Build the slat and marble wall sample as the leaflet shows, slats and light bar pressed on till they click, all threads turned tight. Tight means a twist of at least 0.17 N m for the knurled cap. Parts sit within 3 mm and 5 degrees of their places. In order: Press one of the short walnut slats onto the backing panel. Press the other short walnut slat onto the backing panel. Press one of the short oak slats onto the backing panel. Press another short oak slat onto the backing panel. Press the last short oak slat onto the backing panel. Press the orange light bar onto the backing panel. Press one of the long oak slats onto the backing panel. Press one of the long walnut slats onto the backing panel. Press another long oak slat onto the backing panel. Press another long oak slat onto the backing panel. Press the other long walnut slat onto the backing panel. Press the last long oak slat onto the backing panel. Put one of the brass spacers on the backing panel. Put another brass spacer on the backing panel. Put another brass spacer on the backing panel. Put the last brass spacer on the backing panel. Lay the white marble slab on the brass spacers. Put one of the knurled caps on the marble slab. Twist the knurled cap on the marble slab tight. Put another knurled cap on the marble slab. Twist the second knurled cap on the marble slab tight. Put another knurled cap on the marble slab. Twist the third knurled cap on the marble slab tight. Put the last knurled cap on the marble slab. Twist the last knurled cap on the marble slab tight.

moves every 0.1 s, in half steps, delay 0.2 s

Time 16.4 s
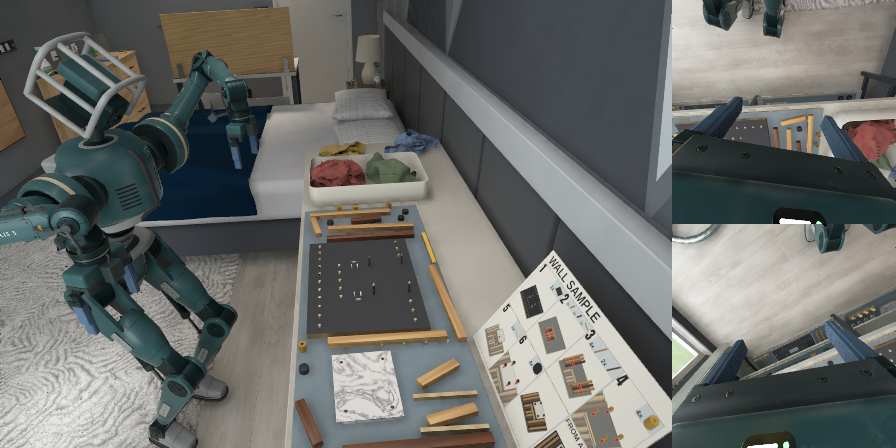C532 R383647413499600501526500597110e309600408 L423638574500600499527501596110e387579640

hold
B503499502
B511497506
B521494511
B532491517
B542488523
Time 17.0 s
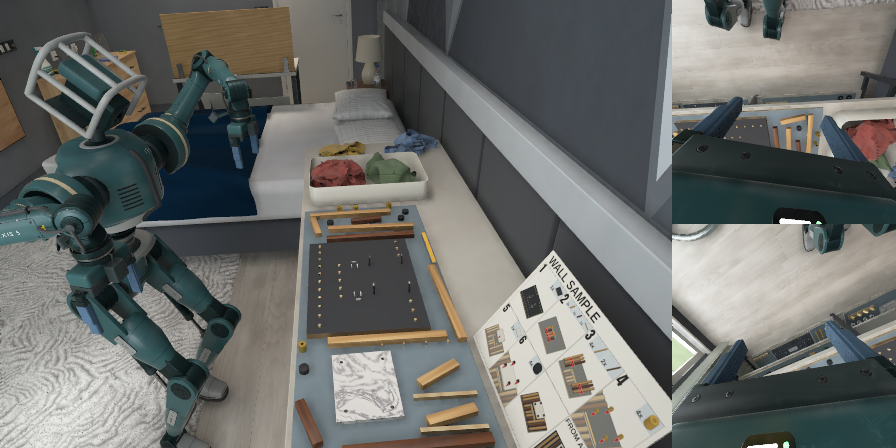C532 R387647412500600500525500597110e312600407 L425638574500600499526501597110e387579639

B550486527
B557485530
B561484533
B564483535
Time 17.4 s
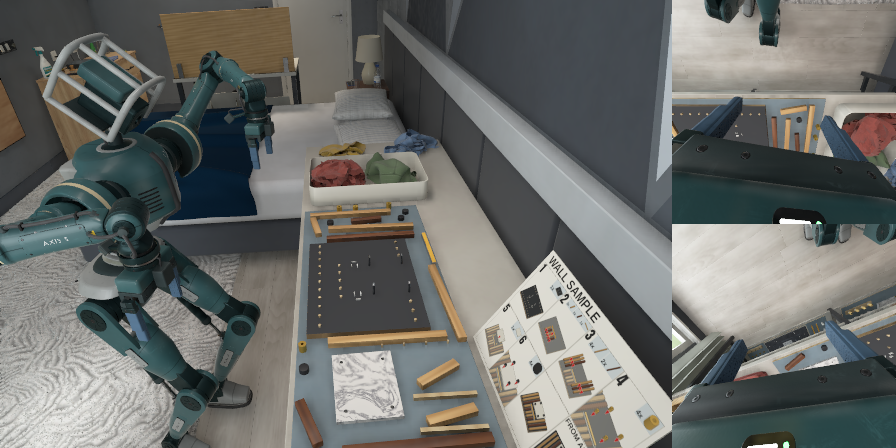C532 R413647407499600501518500598110e335600397 L439638571500600499519501598110e396579634

B565483535
B564483535
B561484534
B557485531
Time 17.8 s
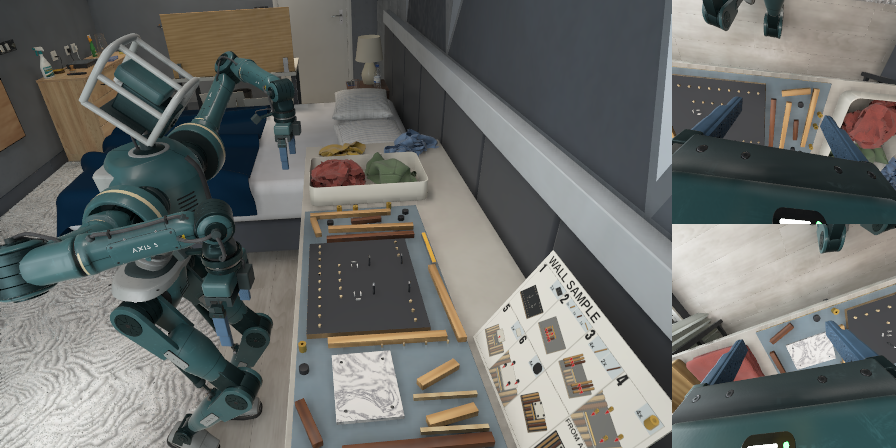C532 R451648403499600501508499600110e374600385 L460638568500600499509501600110e410579627

B550486527
B542488523
B533491518
B523494512
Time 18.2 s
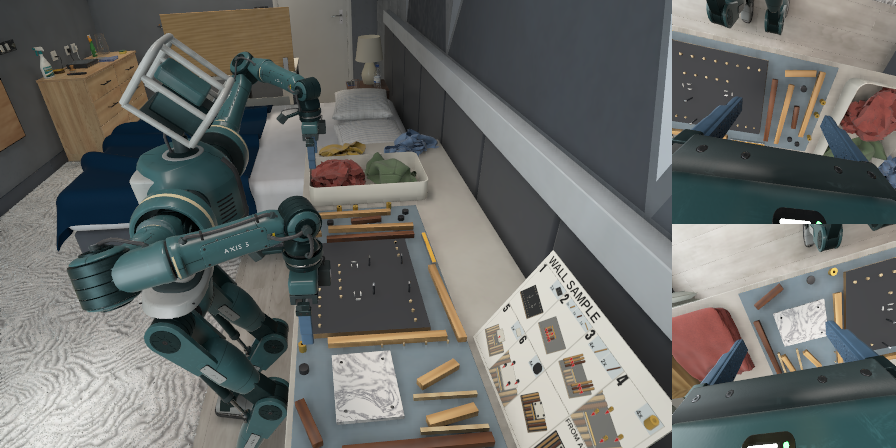C532 R484648402499600500499500600110e410600378 L478638568500600499500501600110e424579622

B512496507
hold
hold
hold
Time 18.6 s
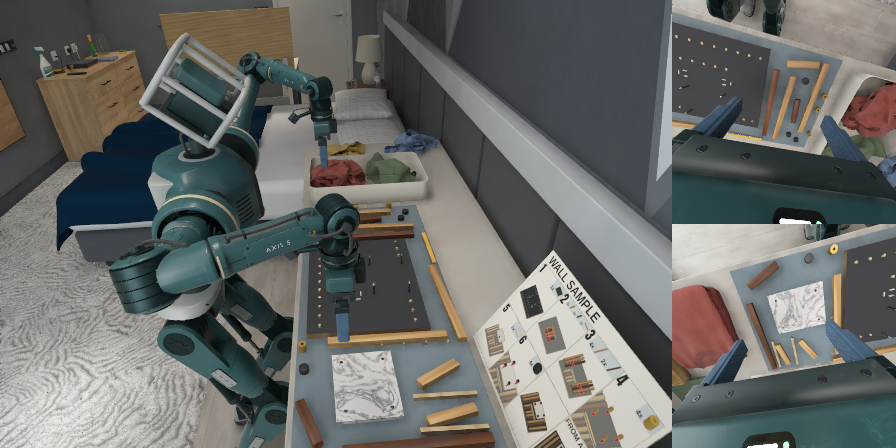C532 R496648403499600500496500600110e426600376 L485639569500600499496501600110e430579620

hold
hold
hold
hold
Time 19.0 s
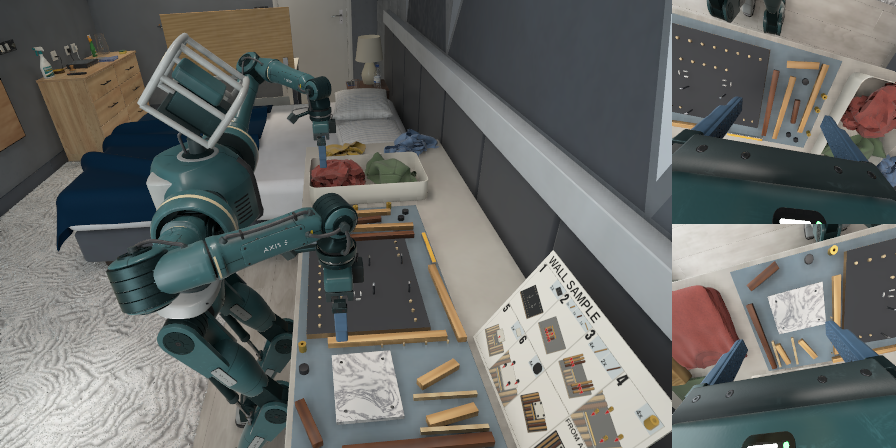C532 R495648403499600500496500600110e426600375 L484638569500600499496501600110e429579620

R491500495500514500460
R481504489500532500460
R472510481498548499460
R466518478498560499460e468542485
R464528480500562500460e457512495
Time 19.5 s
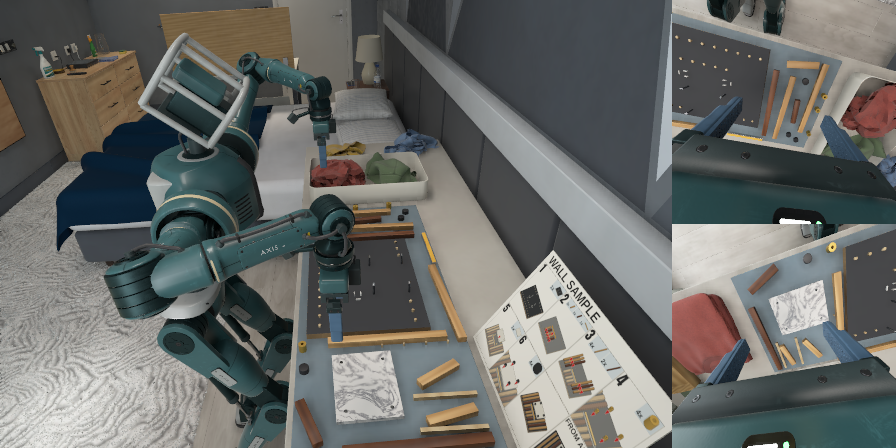C532 R493648402499600501507500600098e424602374 L484638569500600499496501600110e430579620

R463536479500562500460e449480507
R464550477499562502461e450466512
R464564477499560502500e456466515
R466580478500556500500
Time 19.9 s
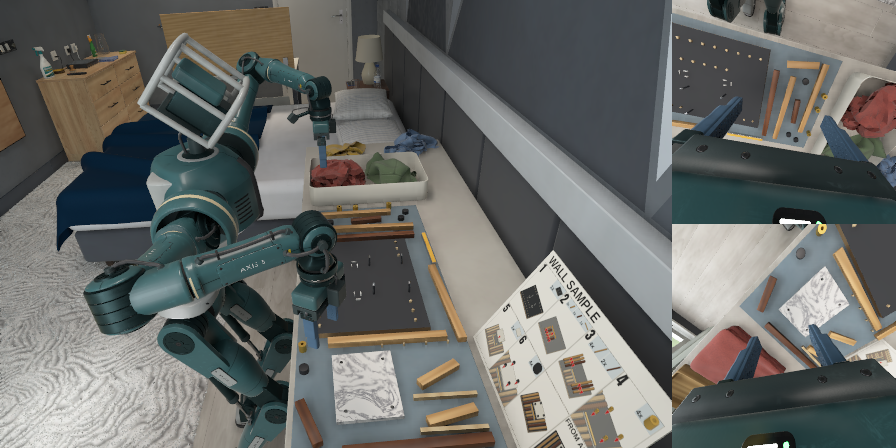C532 R486653397500600500549500587062e415605373 L484638569500600499496501600110e430579620

R469590481500552500500
R473600485500542500500
R479610487500534500500
R485606493500526500500
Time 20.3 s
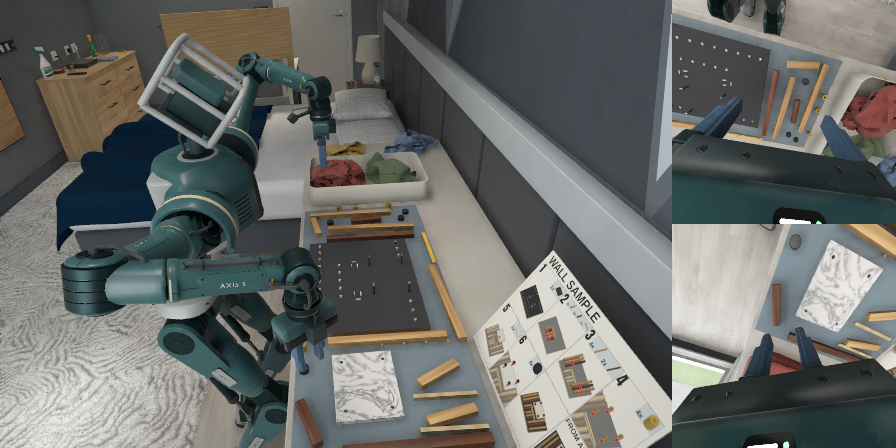C532 R479670393499600500581500559032e408600376 L484638569500600499496501600110e430579620

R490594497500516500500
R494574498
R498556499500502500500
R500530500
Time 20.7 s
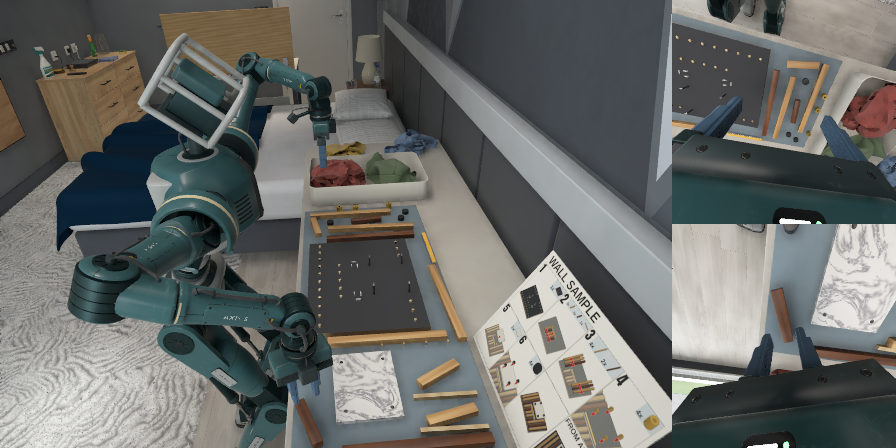C532 R475692391499600500591501541032e411603374 L484638569500600499496501600110e430579620

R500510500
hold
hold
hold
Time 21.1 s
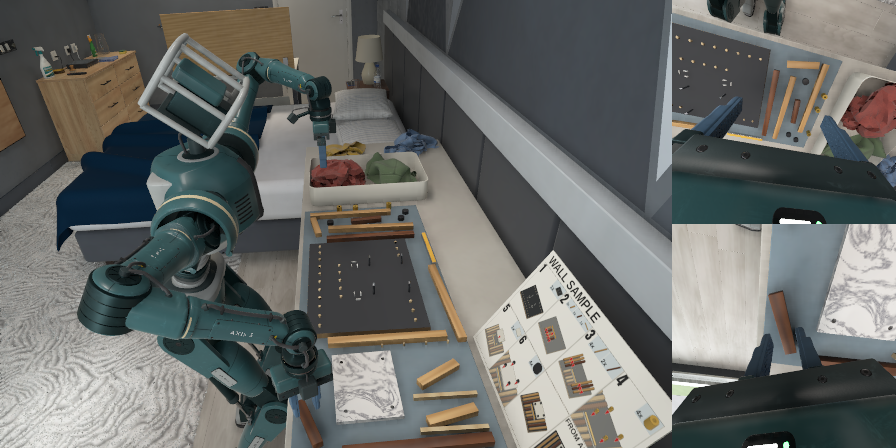C532 R475700391499600500591501540032e414606373 L484638569500600499496501600110e430579620

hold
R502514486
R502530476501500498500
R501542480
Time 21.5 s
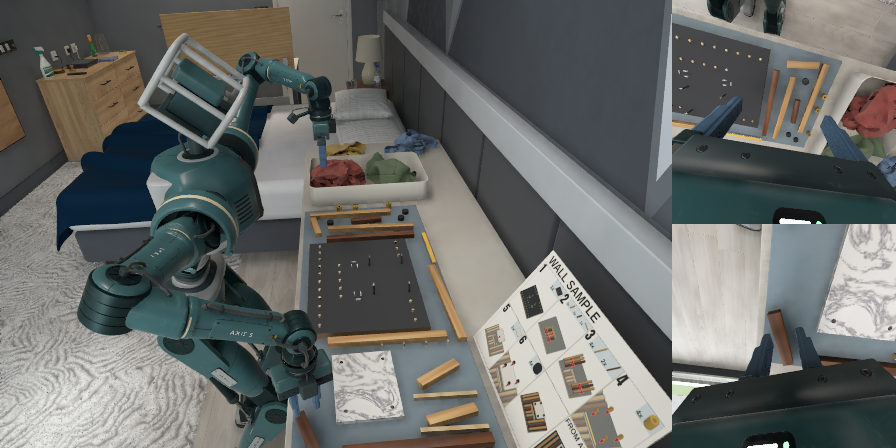C532 R475700391499600500591501541032e414606373 L484638569500600499496501600110e430579620

R499542492
R500536500
R500526500
R500520500
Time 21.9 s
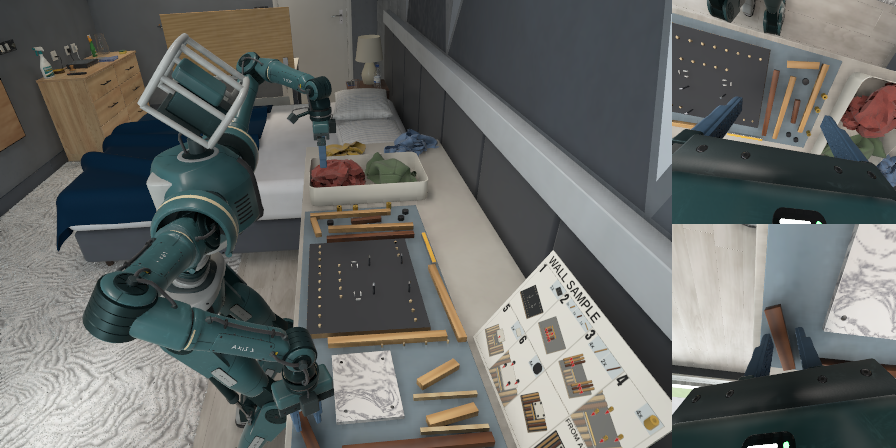C532 R475707387500600501591500541032e416609372 L484638569500600499496501600110e430579620

R502520501502500501467
R502520501
hold
hold
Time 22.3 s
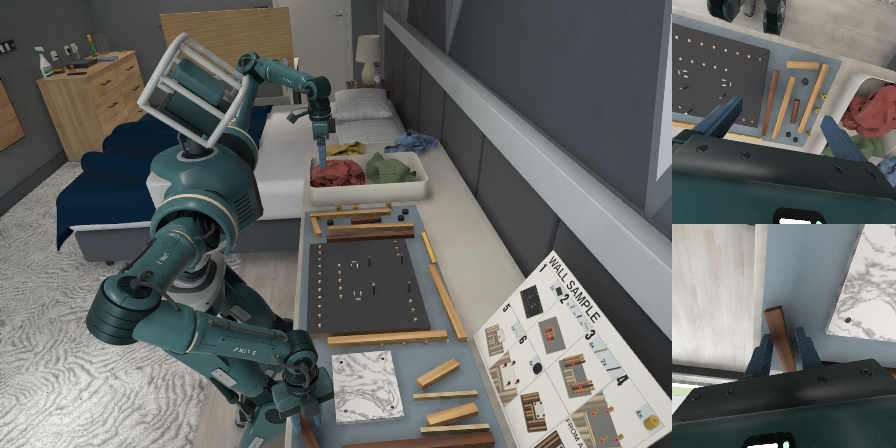C532 R475708387498600500591502540030e417611372 L484638569501600499496501600110e430579620

hold
R497522500501500498500
R497518503
R499500510500496500500
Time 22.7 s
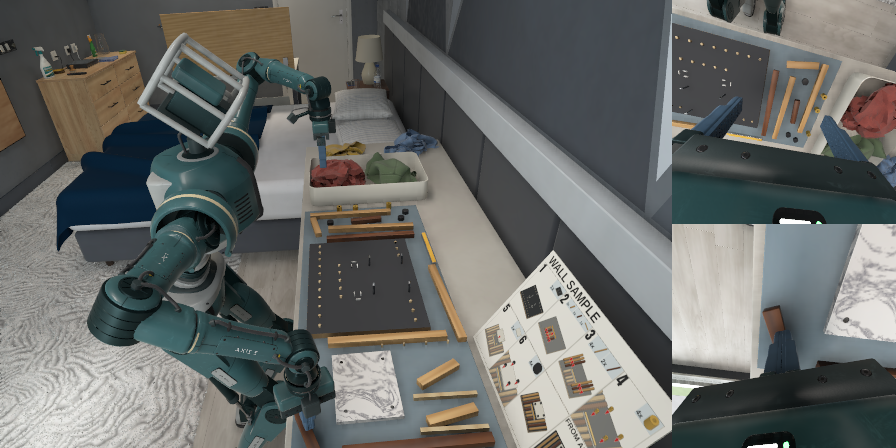C532 R476708387499600500591501541000e417611372 L484639569501600499496501600110e430579620

R499480526500492500500
R506464558500480500500
R509458587500470500500
R512468605500464500500
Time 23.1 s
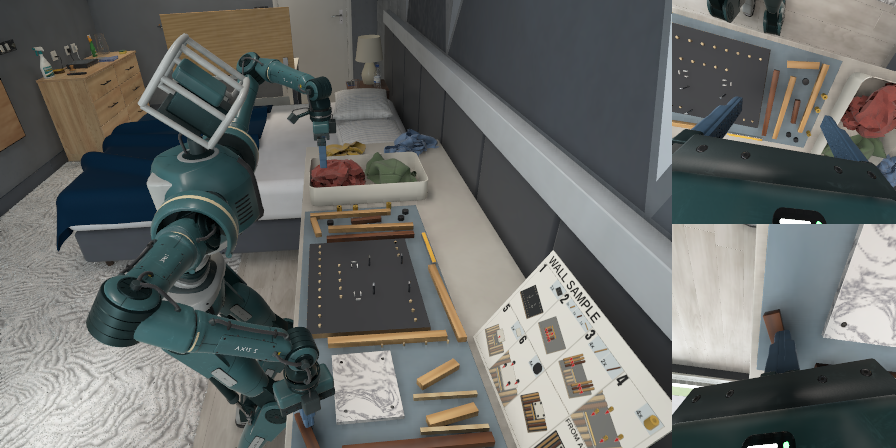C532 R476707390499600501590500543000e416610372 L485638568500600499496501600110e430579620

R512476608500462500500
R513482611500462500500
R511486613501460498500
R511490613503460500500
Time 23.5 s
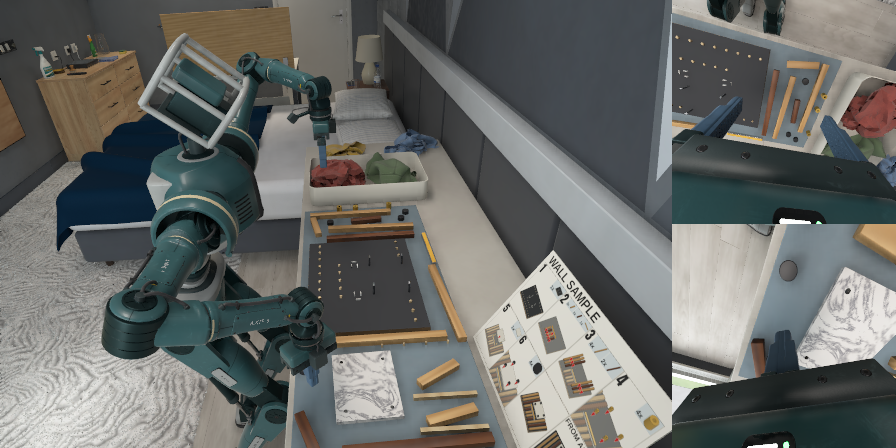C532 R478700411499600500576501564000e421618370 L484638569500600499496501600110e430579620

R513492611502462501500e588636539
R513494614500462500500
R511496615500460500500e606592570
R511500615502460501500e609556576
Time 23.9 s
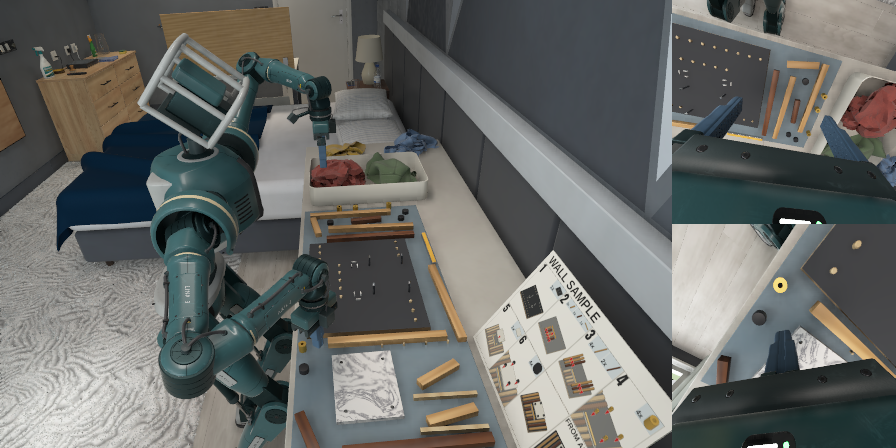C532 R480697434499600501554500584000e436646374 L484638569500600499496501600110e430579620

R513502614502460501500e609522576
R511506615500460500500e607502579
R511508613501462498500e598486582
R510512601503466500500e578486575
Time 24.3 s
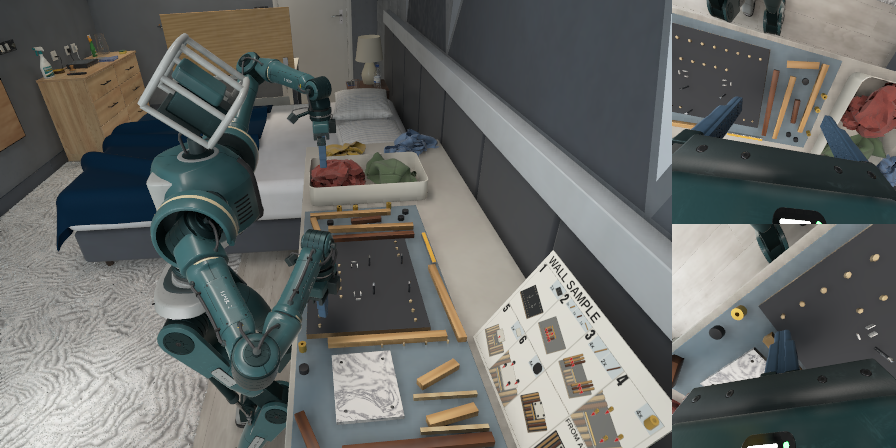C532 R483697459499600500527500596000e459660390 L484638569500600499496501600110e430579620

R508518583502470501500e555500568
R506524558502480501500
R503526534501488498500
R501518514
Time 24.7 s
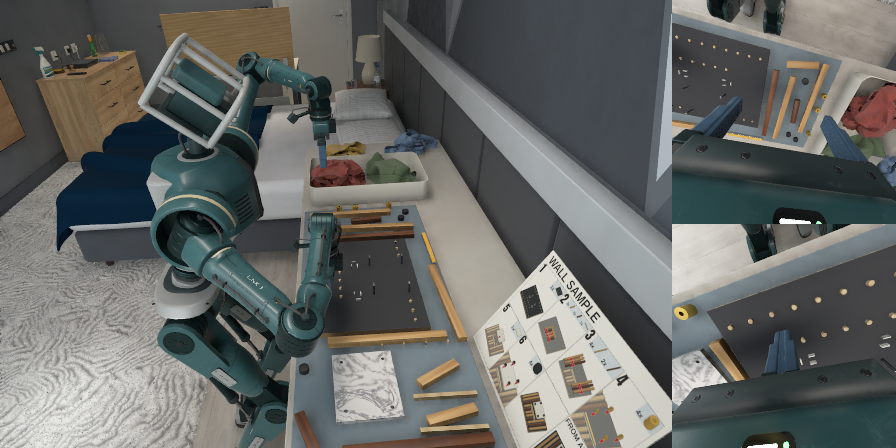C532 R485699480499600499501501600000e476658407 L484638569500600499496501600110e430579620

hold
hold
R500500500
R498500496502502501532
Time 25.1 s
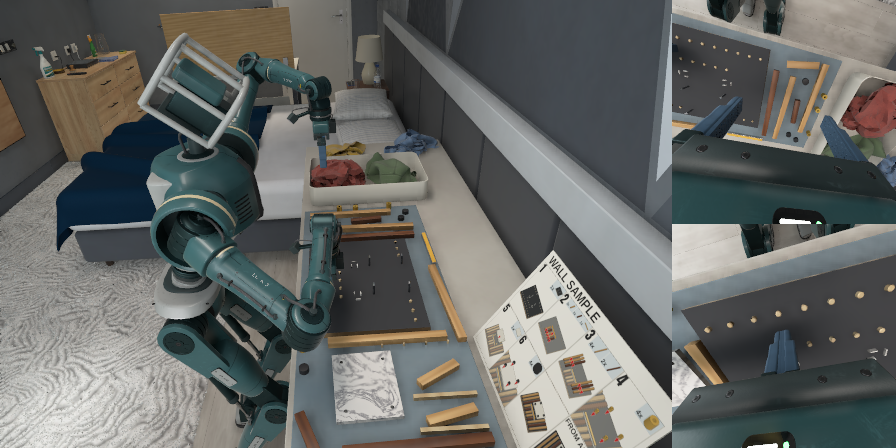C532 R486703484500600500496500600000e478660411 L484638569500600499496501600110e430579620

R497496476502508501500
R495490454500516500500
R493484425499526502500
R492480406499532502500
R489478396500536500500
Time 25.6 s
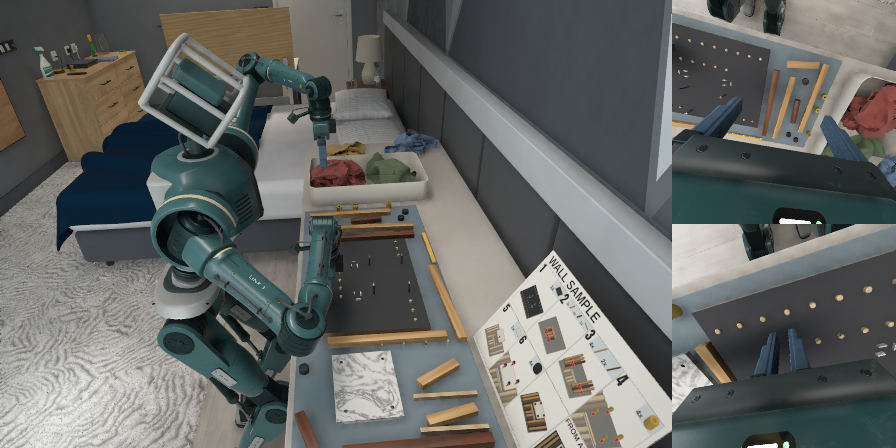C532 R485702479500600501502499600019e475659406 L484638569500600499496501600110e430579620

R489480393500536500500
R489482390499536502500
R489482390497538500500
R489484390498538499500
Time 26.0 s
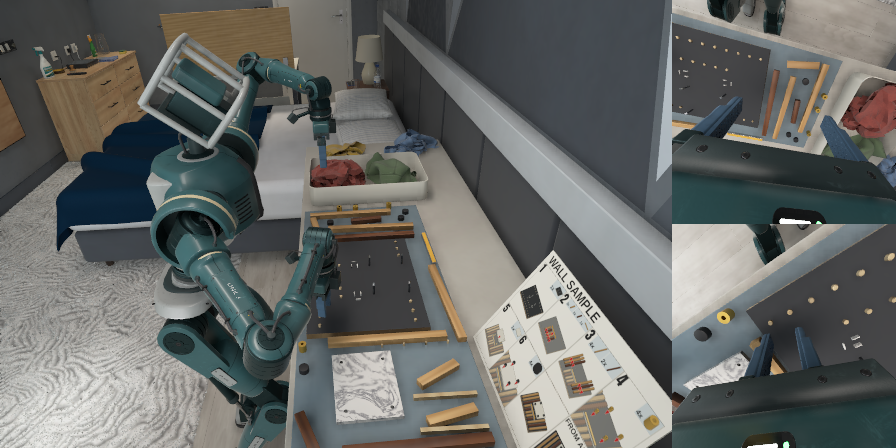C532 R483697458499600501527499596032e460652387 L484638569500600499496501600110e430579620

R489488390500536500500
R489490390499536502500
R489492390499538502500
R489496390499538502500
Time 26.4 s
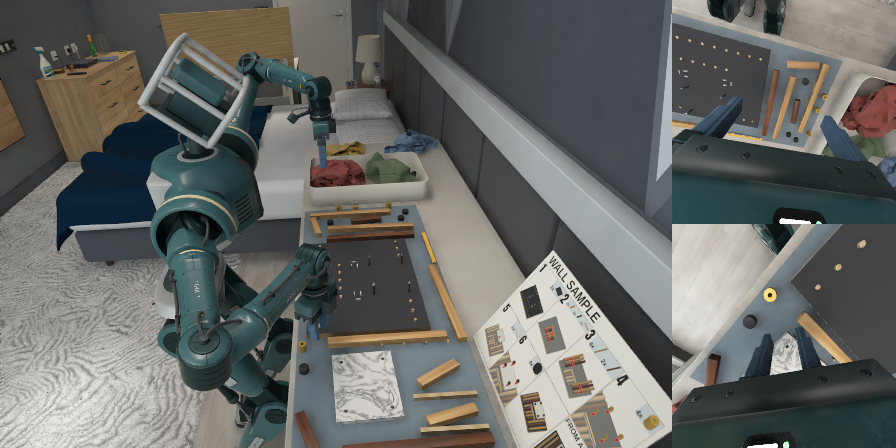C532 R481694435500600501553499585032e438638373 L484638569500600499496501600110e430579620

R487500389500538500500
R487502389498538499500e428446504
R488504392497536500500
R490510401500534500500
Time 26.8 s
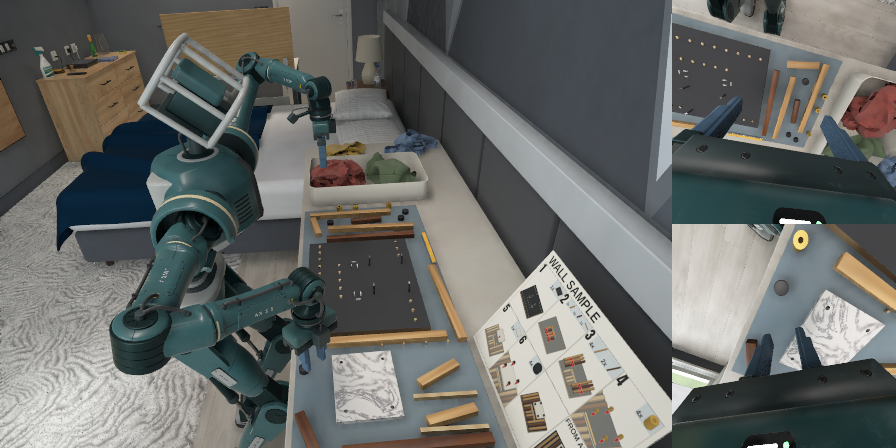C532 R478693412499600501575500566032e418622370 L484638569500600499496501600110e430579620

R491514416500528500500
R494520439498520499500
R496524465499512502500
R499516483499506502500
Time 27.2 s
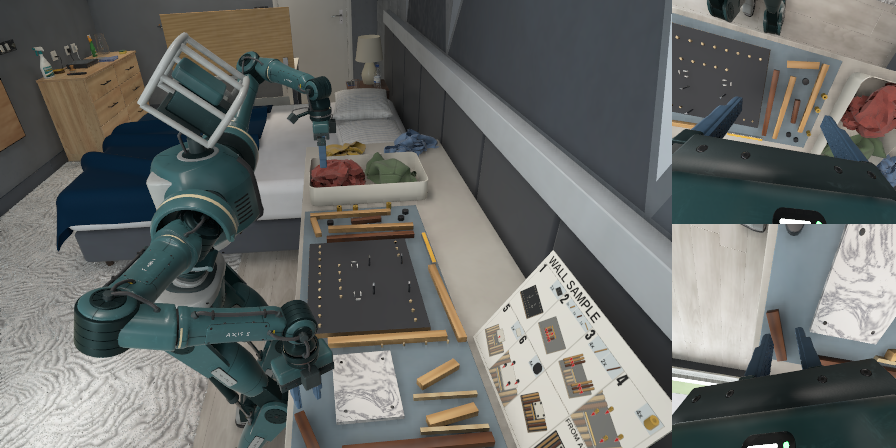C532 R476695391500600501589500546032e408615371 L484638569500600499496501600110e430579620

hold
hold
hold
hold
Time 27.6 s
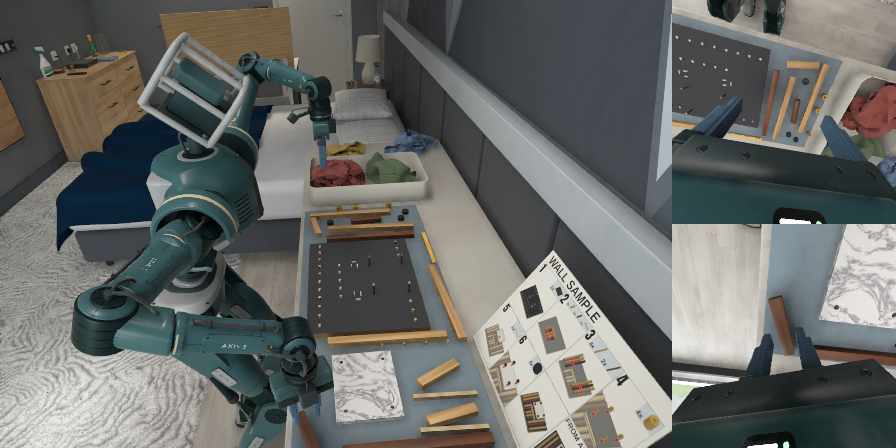C532 R476698386499600501591500541032e408615371 L484638569500600499496501600110e430579620

R499520492
R502540483
R500548487
R500546494
R500536500
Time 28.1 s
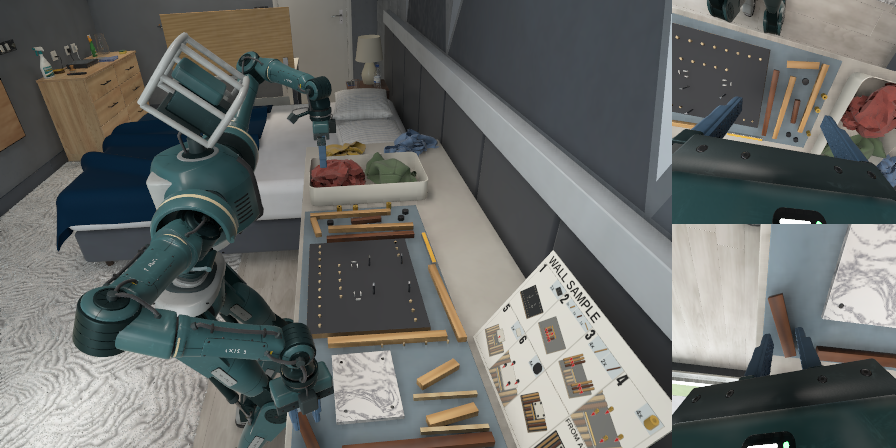C532 R476702384499600501591501540032e409615371 L484638569500600499496501600110e430579620

R500526500
R500514500
R500506500500500500468
hold
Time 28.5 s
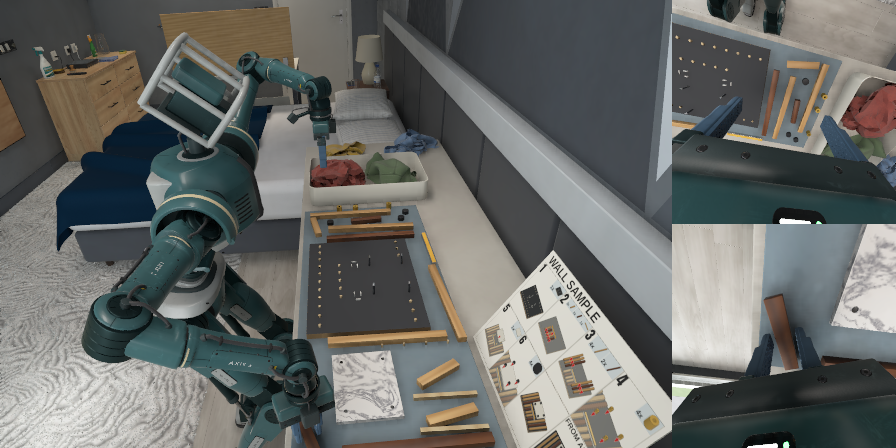C532 R476710383499600501591501541032e412618371 L484638569500600499496501600110e430579620

hold
hold
R500496503
R501478511500496500500
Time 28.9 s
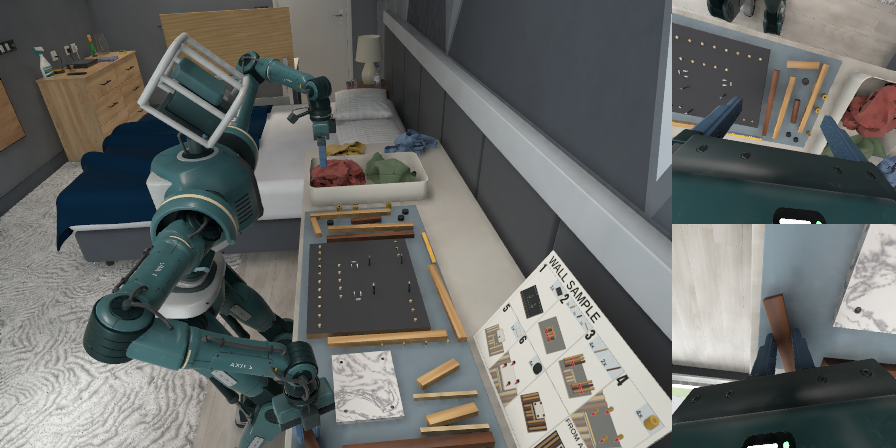C532 R476711383499600501591501541021e413618370 L484638569500600499496501600110e430579620

R503458527500492500500
R507454559500480500500
R508460592500470500500
R511470610500464500500
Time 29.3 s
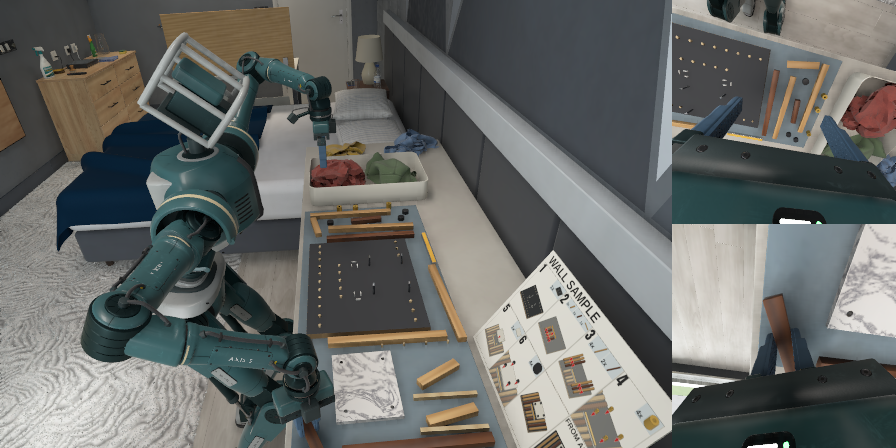C532 R476707386499600501590500543021e412617371 L484638569500600499496501600110e430579620

R511476615502462501500
R511482615502460501500
R513486617501460498500
R513490617501460498500
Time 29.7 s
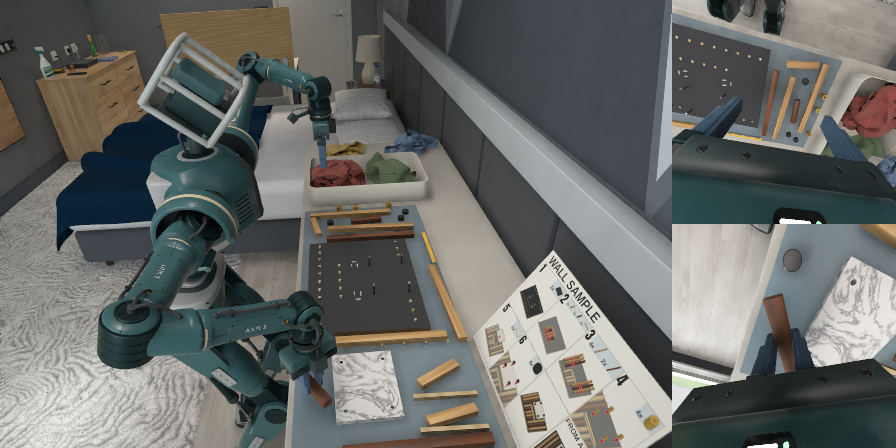C532 R478700408499600500576501565021e418622370 L484638569500600499496501600110e430579620

R512492618502462501500
R512494618502462501500e609572536
R513496617500462500500
R512498618500460500500
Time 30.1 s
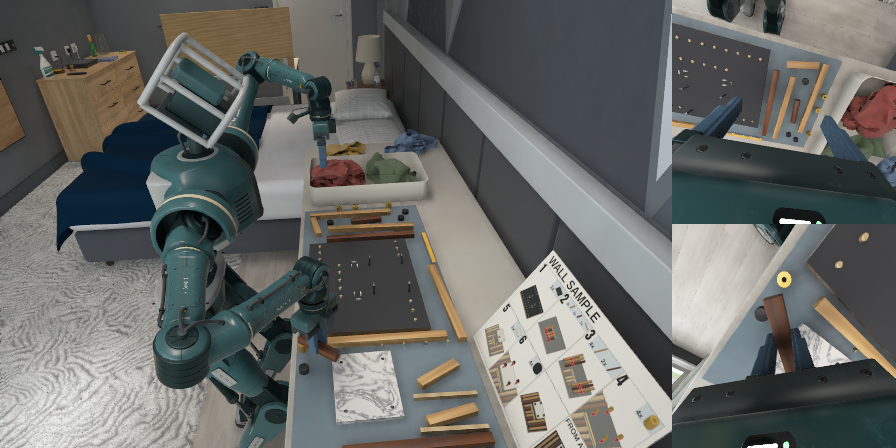C532 R480697433499600500554500584021e436637373 L484638569500600499496501600110e430579620

R512500618503460500500
R512504618503460500500
R510510617501462498500
R509514606500466500500
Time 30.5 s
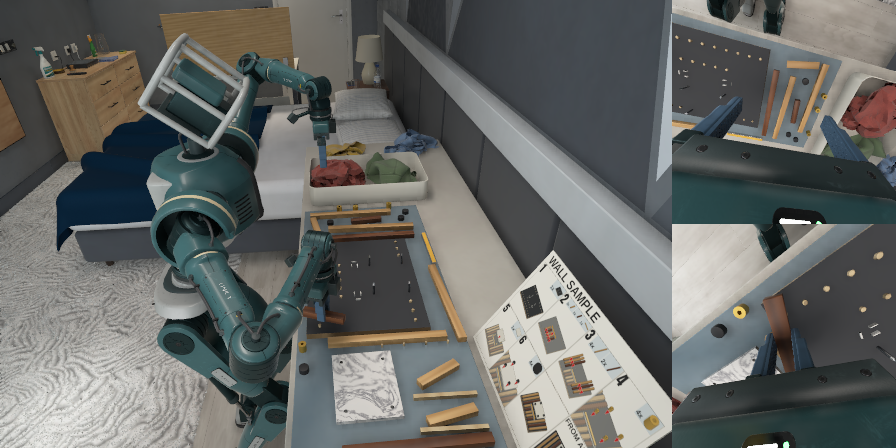C532 R483696457499600500527500596021e460651387 L484638569500600499496501600110e430579620

R508518589500470500500
R506522561501480498500
R504524535501488498500
R501518514
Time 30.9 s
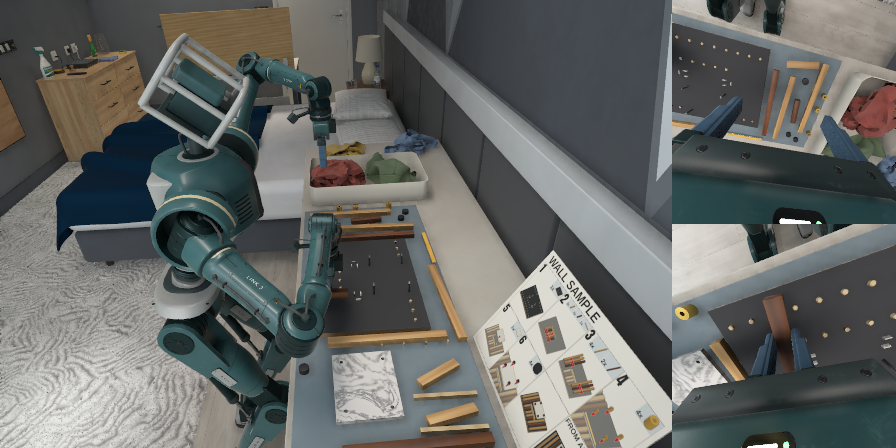C532 R485699480499600499501501600021e476659407 L484638569500600499496501600110e430579620

hold
R500500500
hold
R500500500
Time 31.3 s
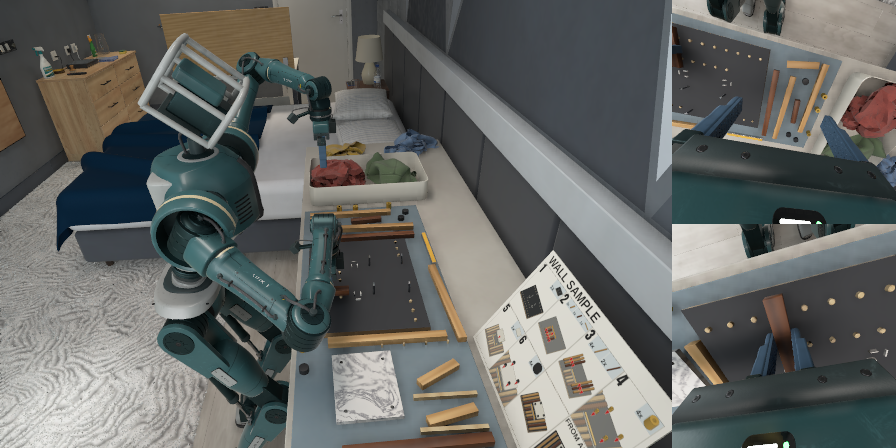C532 R486703484500600500496500600021e478661411 L484638569500600499496501600110e430579620

R501506498
R503510497
R503512497
R500512500
R500514500
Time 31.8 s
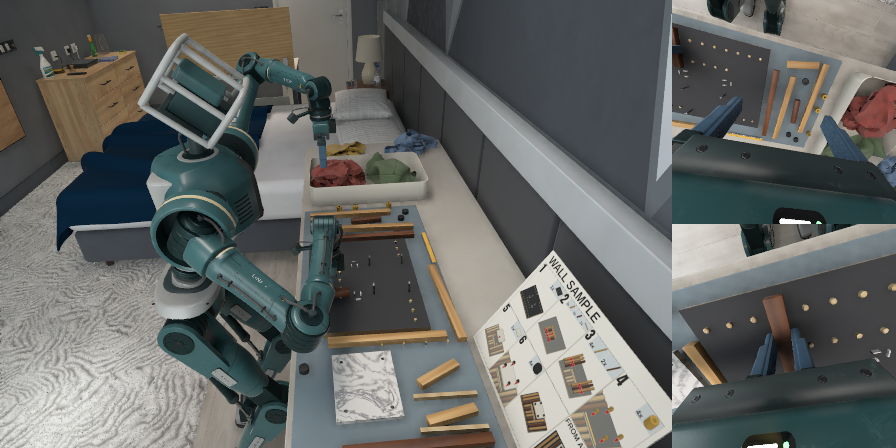C532 R486704484500600500496500600021e477661410 L484638569500600499496501600110e430579620

R500516500
R500518500
R500522500
R500522500
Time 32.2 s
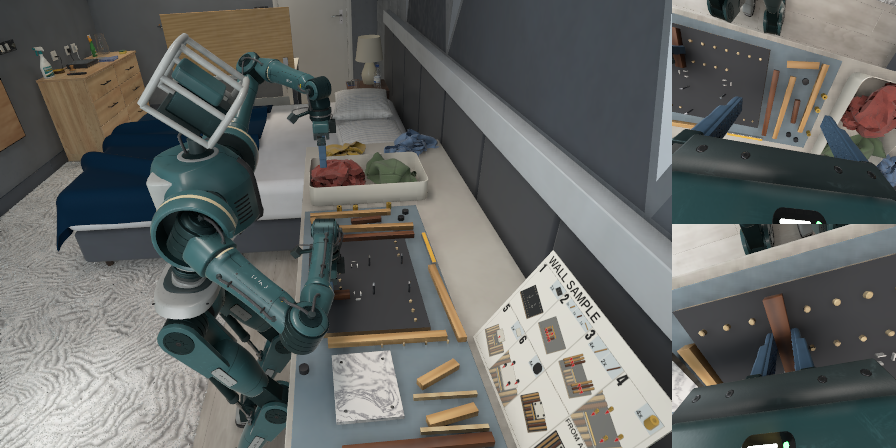C532 R486706484500600500496500600021e477662410 L484638569501600499496501600110e430579620

hold
R498512499
R498504499e503494500
R500498500
R500494500
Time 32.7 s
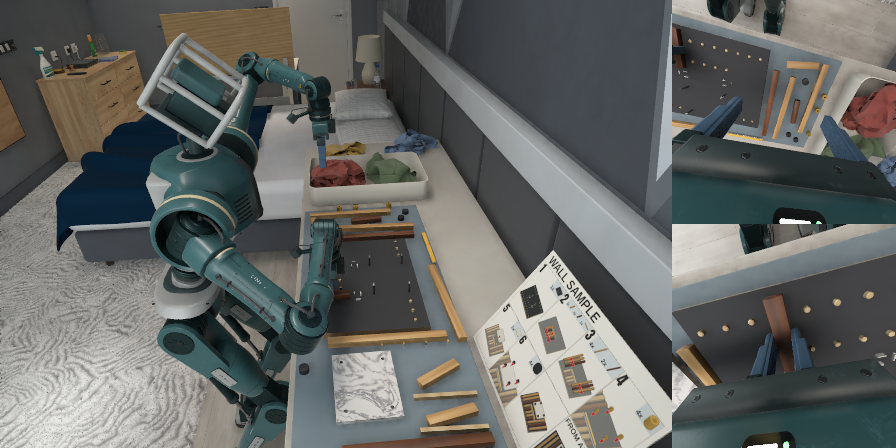C532 R486706484500600500496500600021e477662410 L484638569501600499496501600110e430579620

hold
hold
R500494500499500502510
R500494500499500502506
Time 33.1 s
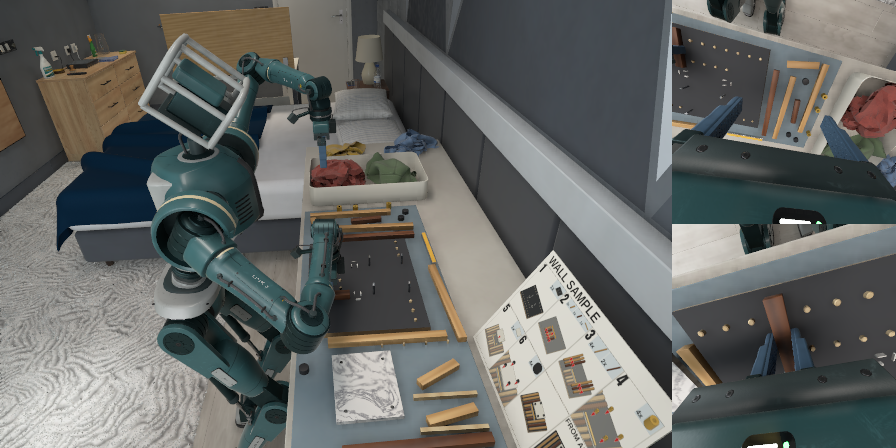C532 R486706484500600500496500600021e477661410 L485638569500600499496501600110e429579620

hold
hold
R503488497 L500500500500500500460
R508466491500498500500 L500500500501500498460
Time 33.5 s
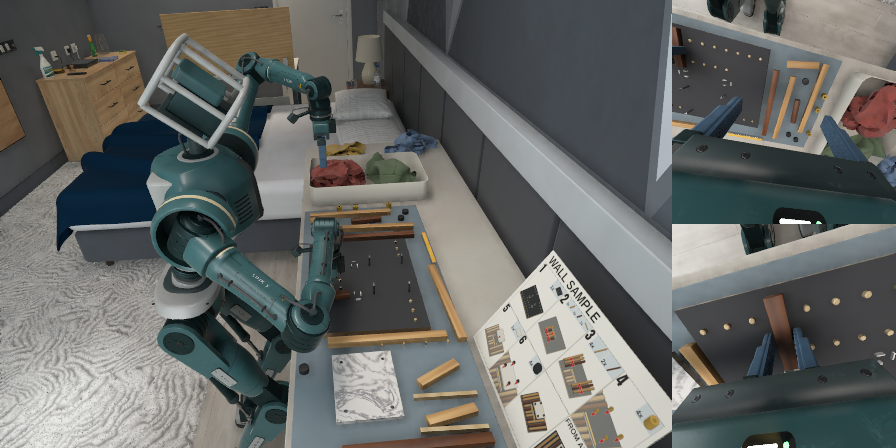C532 R486706484500600499496501600027e477661411 L484638569500600499496501600110e429579620

R526458470500494500505 L500500500501500498460
R555466439500486500500 L500500500500500500460
R577480416500482500500 L500500500500500500460
R587488408500482500500 L500500500500500500460
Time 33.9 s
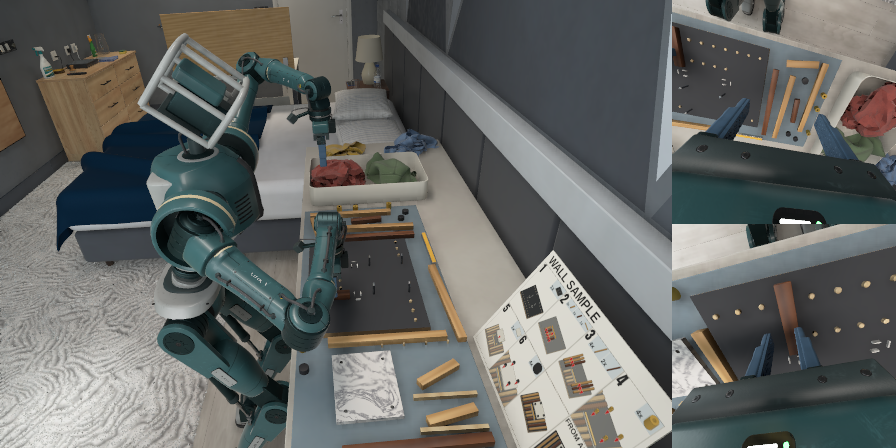C532 R490699480500600499493501600032e478658408 L484638569501600500496500600087e429579620

R588492407500480500500 L500500500500500500460
R588492407500480500500 L500500500500500500468
R588496407498480499500
R587500408498480499500
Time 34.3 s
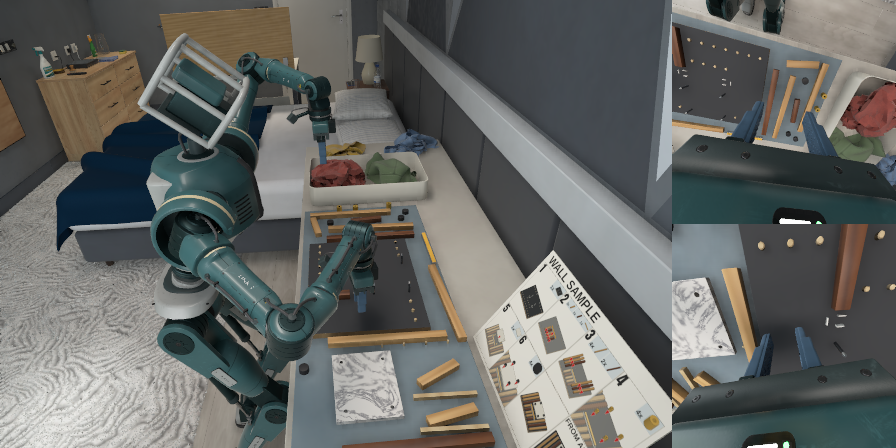C532 R509696460499600500479500598032e472651397 L484638569501600500496500600051e429579620

R587502406498480499500
R587506406500480500500
R587510408498480499500
R585514410498480499500e520488517
